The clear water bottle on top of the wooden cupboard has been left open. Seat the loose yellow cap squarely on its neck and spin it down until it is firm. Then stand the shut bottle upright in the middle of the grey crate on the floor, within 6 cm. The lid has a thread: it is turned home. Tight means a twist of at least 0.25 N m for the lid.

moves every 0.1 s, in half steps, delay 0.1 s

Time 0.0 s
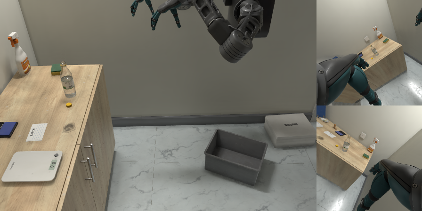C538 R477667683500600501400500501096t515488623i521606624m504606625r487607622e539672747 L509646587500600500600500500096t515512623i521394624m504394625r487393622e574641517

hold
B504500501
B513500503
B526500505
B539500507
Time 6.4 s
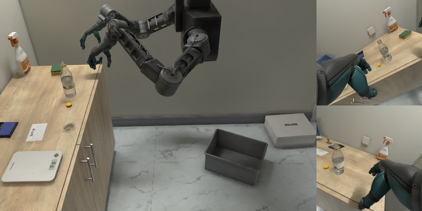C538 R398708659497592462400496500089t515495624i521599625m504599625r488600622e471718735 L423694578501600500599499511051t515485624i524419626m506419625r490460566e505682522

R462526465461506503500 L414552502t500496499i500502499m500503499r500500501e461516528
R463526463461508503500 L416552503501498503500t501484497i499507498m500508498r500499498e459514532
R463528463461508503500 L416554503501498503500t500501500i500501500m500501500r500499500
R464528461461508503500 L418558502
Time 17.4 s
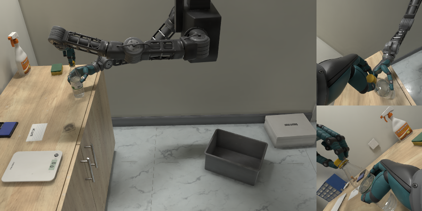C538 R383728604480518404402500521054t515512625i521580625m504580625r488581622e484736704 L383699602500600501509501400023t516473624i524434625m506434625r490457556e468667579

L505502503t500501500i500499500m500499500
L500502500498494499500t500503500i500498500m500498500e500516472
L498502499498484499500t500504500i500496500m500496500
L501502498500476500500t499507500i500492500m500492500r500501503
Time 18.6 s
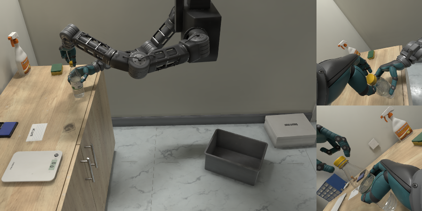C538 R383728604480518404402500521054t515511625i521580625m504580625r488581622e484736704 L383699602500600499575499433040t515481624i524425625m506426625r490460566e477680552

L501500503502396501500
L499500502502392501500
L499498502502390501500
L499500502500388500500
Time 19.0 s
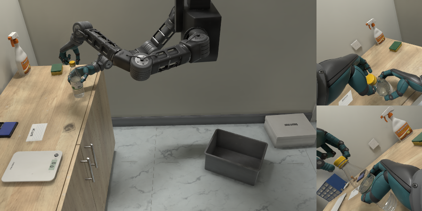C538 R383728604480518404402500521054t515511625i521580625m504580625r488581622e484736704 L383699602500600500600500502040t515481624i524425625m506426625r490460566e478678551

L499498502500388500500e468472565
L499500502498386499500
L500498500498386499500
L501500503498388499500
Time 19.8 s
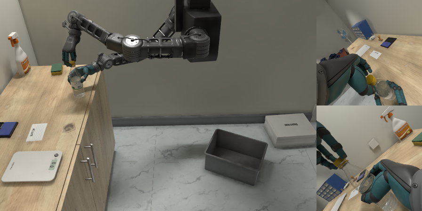C538 R383728604480518404402500521054t515511625i521580625m504580625r488581622e484736704 L383699602500600500522500598040t515481624i524425625m506426625r490460566e467670584

hold
hold
L498500503t500497500i500501500
L495500504t501489498i499505499m500504499r500500498
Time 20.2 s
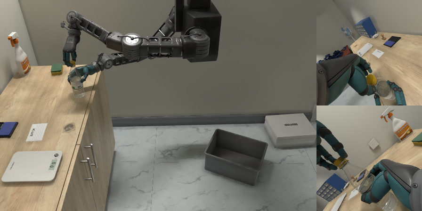C538 R383728604480518404402500521054t515511625i521580625m504580625r487581621e484736704 L383699602500600500521500598040t515480624i524426625m506426625r490460566e467670585

Lt500490500i500510500m501510500r499500500
Lt500490501i500511501m501511501r500500501
Lt500505501i500509501m500507501r500500501
Lt501491497i499500499m499502498r500500499
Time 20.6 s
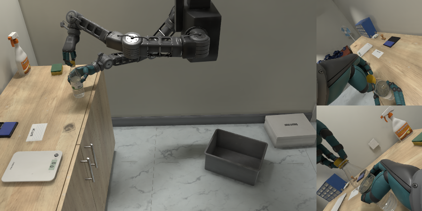C538 R383728604480518404402500521054t515511625i520580625m504580625r487581621e484736704 L383698603500600500521500598026t515474625i524434626m507432626r490460566e467670586

Lt502478492i499504497m499506496r500500497
L502502501501504498500t503468488i498507496m500509495
L502500501500528500500t501480494i499506498m500509497r500500497e503504458
L500500500502556501500i499509498m500512496r500500497
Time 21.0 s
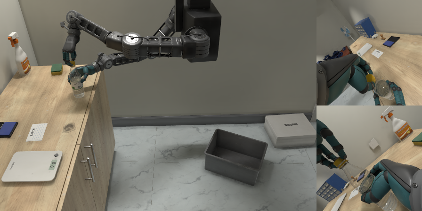C538 R383728604480518404402500520054t515511625i520580625m504580625r487581621e484736704 L383699603500600500528500596023t517470623i523433625m506431625r490460563e467670583

L501500498502580501500t500481494i499510497m500513496
L503500499501594498500t500478492i499511497m500514495r500500497e525518395
L503502502501602498500t501474490i498512496m500515494
L502502501501604498500t501472489r500499497
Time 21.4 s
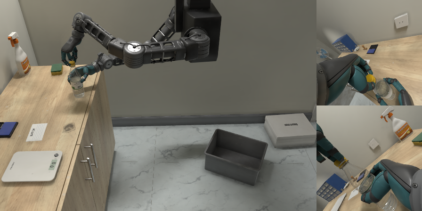C538 R383728604480518404402500521054t515511625i520580625m504580625r487581621e484736704 L383699603501600499579500562023t516471624i524435625m506432625r490460559e472674563

L503500499503604499500m499515494e534518420
L503500499502602501500r500499498
L503500499502602501500
L501500498502598501500
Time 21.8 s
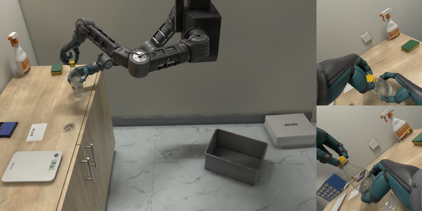C538 R383728604480518404402500521054t515511625i520580625m504580625r487581621e484736704 L384699603500600499600500495022t516470624i523435624m505432625r490459557e478678551

L499500497503578499500r500499499
L498500499503554499500
L500500500502538501500t497473490r500499499
L502500501502534501500
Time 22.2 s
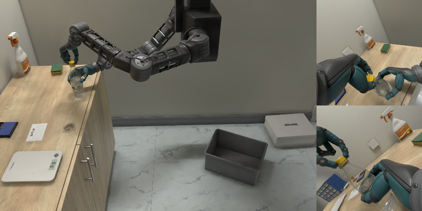C538 R383728604479518404402500521054t515511625i520580625m504580625r487581621e484736704 L384699603500600500590500456022t520470624i523434625m505433624r490458556e478680549

L502500501500534500500t494473489i499513496r500499500
L500500500500534500500e495496509
L500500500500528500500
Rt500533493r501496500 L500500500500518500500t491474489m501513495
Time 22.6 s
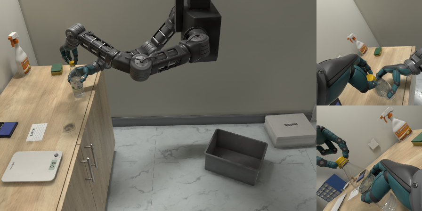C538 R383728604479518404402500521054t516511625i520580625m504580625r487581621e484736704 L384699603500600500576500435021t521469623i523434625m505433624r490457556e478680551

L500500500501514498500
L502500501500512500500
L500500500500512500500t489475490
L500500500500514500500
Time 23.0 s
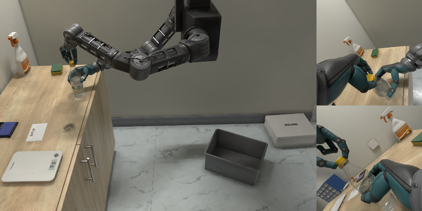C538 R383728604479518404402500521054t516511625i520580625m504580625r487581621e485736703 L384699603500600500572500430020t521469623i523434625m505433624r490457556e477680552

R500500500500500500500 L500500500500498500500
Lt488474489
hold
Lt488474489i499512497
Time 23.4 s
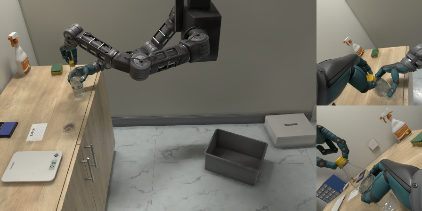C538 R383728604478518404403500522054t516511625i520580625m504580625r488581621e485736703 L384699603500600500572500431021t520469623i523434625m505433625r490457556e477680552

hold
Rt499525496i500486498m500492499r500497500 L502500501500500500500
Rt499509500i500495500m500497500r500499500 L502500501500490500500t487475489m501514494
Rt500499500i500501500m500501500r500501500 L500500500500476500500
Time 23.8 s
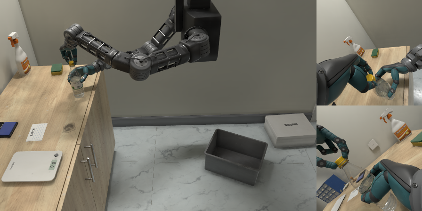C538 R383728604478518404403500522054t516511625i521580625m504580625r487581622e485736703 L384699603500600500573500432021t519469623i524435625m505432625r490457556e477680551

Rt500497500i500503500m500503500r500503500 L500500500500468500500
Rt500496500i500505500m500505500r500506500 L500500500500468500500i499509497m501516493
Rt500486499i500515500m500515500r500515500 L500500500500468500500t499475490i499506498m501518493
Rt500485499i500517499m500517500r500514500 L500500500500468500500t506476492i499502499m500520493
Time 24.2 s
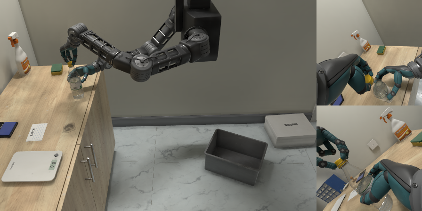C538 R383728604479518404402500522069t516504625i521588626m504588626r487588622e485736703 L384699603500600500588500452018t501468621i524441623m508429625r490457556e479680549

Rt499490499i500513499r500511500 L500498500500466500500t510484496i500497501m499517494r500500499
Ri500504500m500504500r500505500 L500498500500468500500t512486497i500496501m498516495
Ri500499501 L500500500500480500500t512485497i500498501
R501500503 L501498498498492499500t509484496i499501500
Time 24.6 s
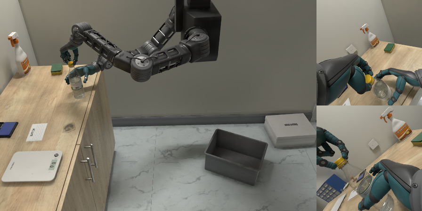C538 R383728604479518404402500521091t515494624i521601625m504600626r487599622e485736703 L384699603499600500596501471022t509470623i524437624m508429625r490457555e479680549

R506496522500504500500 L501492498t506481495i499504499m498517494
R511492545500508500500 L500482500
R519488575500512500500 L501466503t503478493i499506498m499517494e499478502
R525484594500516500500 L503452502t503475491i498507498m499518493r500500501
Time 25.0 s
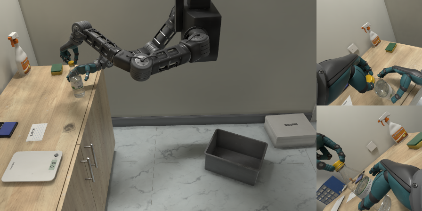C538 R385727613474518405403500526090t515494624i521599626m504599626r487599622e489741707 L384696603500600500596500472021t513470624i524437625m507430625r490457555e478678549

R528484605500518500500e551538561 L511438501t503473489i498508497m499520492
R531486607500518500500e539526582 L525436505t504471489i498509498
R534486607500518500500e538518588 L551448511
R537488606498518499500 L578468517m499521492
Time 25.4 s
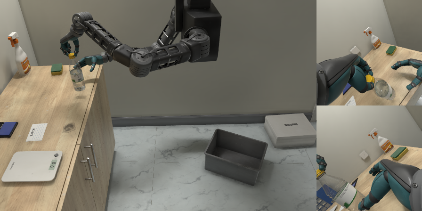C538 R391724635462518409408500539090t515494624i521599626m504599626r487599622e499746722 L389684604500600500596500472020t513469624i524438625m506430625r490457556e479673548

R541494602498516499500 L597494516
R546496602499516502500 L606512516
R546498602499518502500 L606520519501500498500e540514449
R548500603500518500500 L606520521e539506455
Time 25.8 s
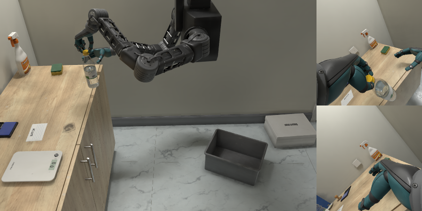C538 R399722656451518415413500550090t515494624i521599626m504599626r487599622e513751732 L410686608499600500596501472020t513469624i524438625m506430626r490457556e487676538

R550502598498518499500 L606518519t505472489i499508497m499521491
R551504596500518500500 L605518518
R548508582500516500500 L592512516
R539508568500514500500 L574508512
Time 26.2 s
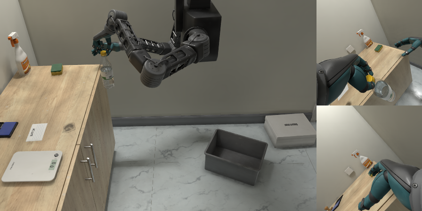C538 R410723676441518421420500560090t515494624i521599626m504599626r487599622e529753740 L431689612499600500596501472020t516470624i524438625m505431626r490457556e494677531

R526504547 L550504510
R515502529499506502500 L531502506
R508500514 L514500503t501471488
R502502504
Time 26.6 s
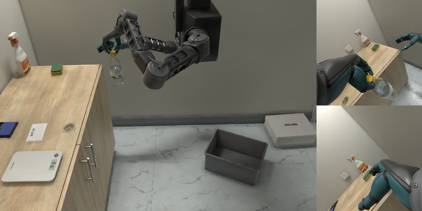C538 R414724683437517424423500564090t515494624i521599626m504599626r487599622e537752742 L438690614500600500596500472020t516470624i524438625m505432626r490457556e495677529

hold
hold
hold
hold
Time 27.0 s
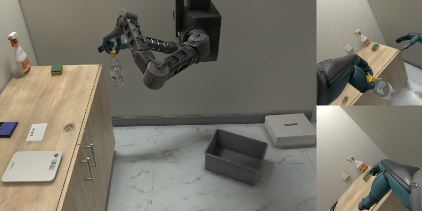C538 R414724683437517424423500564090t515494624i521599626m504599626r487599622e537752742 L438690613500600500596500472020t516470624i524438625m505431626r490457556e495677529

B498501500
B494501500
R501500498 B487501500
B478502500
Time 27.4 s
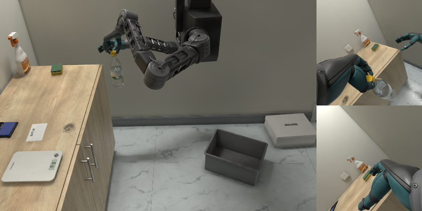C538 R415724683437517424423500564090t515494624i521599626m504599626r487599622e539752741 L440690613500600500596500472020t516469624i524438625m505431626r490457556e498677529

B470503500
Lt500472488 B463503500
B457503500
L502498501 B451504500
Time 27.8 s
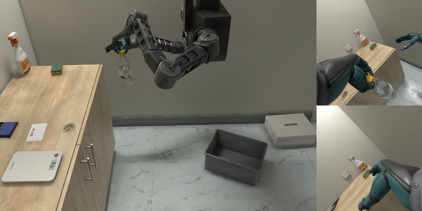C538 R428724683437517424423500564090t515494624i521599626m504599626r487599622e549752741 L453690613500600500596500472020t516469624i524438625m505431626r490457556e507677529

B446505500
B441506500
B436506500
B432506500
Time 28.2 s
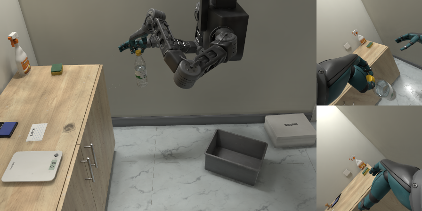C538 R454724682437517424423500564090t515494624i521599626m504599626r487599622e577752741 L479690613500600500596500472020t516469624i524438625m505431626r490457556e536677529

B428506501
B426506501
B425507500
B424507500
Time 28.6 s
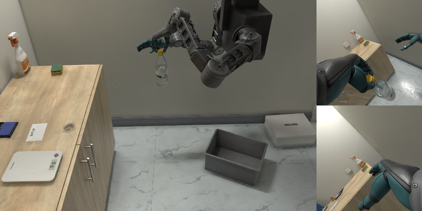C538 R484724682437517424423500563090t515494624i521599626m504599626r487599622e607752741 L509690613500600500596500472020t516469624i524438625m505431626r490457556e566677529

B423507500
B424507500
B426507500
Lt499472489i498507498m500521490 B428506500
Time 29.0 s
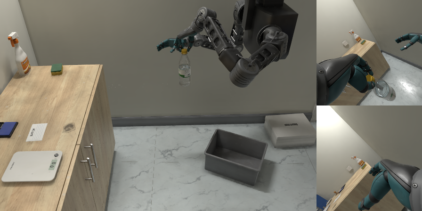C538 R516724682437517424423500563090t515494624i521599626m504599626r487599622e638752741 L541690613500600500596500472020t516469624i524438625m505431626r490457556e597677529

B431506500
B434506500
B439506500
B444505500
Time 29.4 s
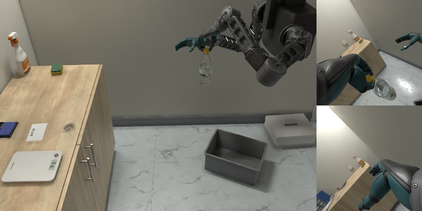C538 R543724682437517424423500563090t515494624i521599626m504599626r487599622e666752741 L568690613500600500596500472020t514470624i523438625m506431626r490457556e625677529

B449504500
B455504500
B462504500
Lt502471488 B469503500
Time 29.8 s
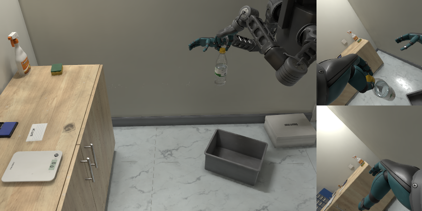C538 R560724682437517424423500563090t515494624i521599626m504599626r487599622e681753741 L585691613500600500596500472020t514470624i523438625m506431626r490457556e640677529

B476502501
B483501500
B491501500
hold
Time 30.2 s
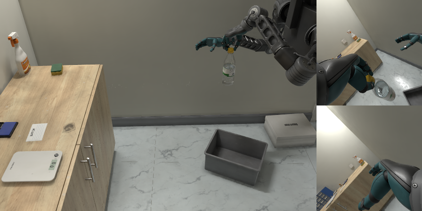C538 R570724682437517424423500563090t515494624i521599626m504599626r487599622e692753741 L595691613500600500596500472020t514470624i523438625m506431626r490457556e651677529

hold
hold
hold
hold
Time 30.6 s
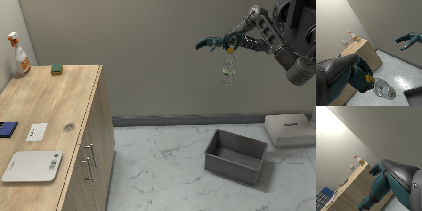C538 R569724682437517424423500563090t515494624i521599626m504599626r487599622e692753741 L594690613500600500596500472020t514470624i523438625m506431626r490457556e651677529

Lt503471488
hold
hold
hold
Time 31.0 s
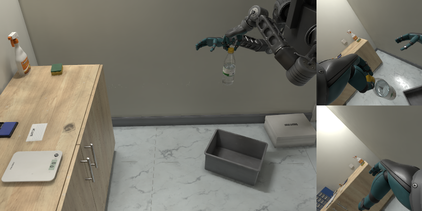C538 R569724682437517424423500563090t515494624i521599626m504599626r487599622e692753741 L594690613500600500596500472020t515470624i523438625m506431626r490457556e651677529

hold
hold
R500508500e500508500 L500506500e500508500
R500522500e500522500 L500520500e500522500
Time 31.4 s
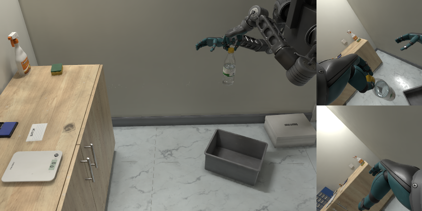C538 R569724682437517424423500563090t515494624i521599626m504599626r487599622e692753741 L594690613500600500596500472020t515470624i523438625m506431625r490457556e651677529

R500538500e500538500 L500536500e500536500
R500550500e503546499 L500548500e500546500
R500556500e506548497 L500554500e501550498
R500554500e504546498 L500552500e501548498
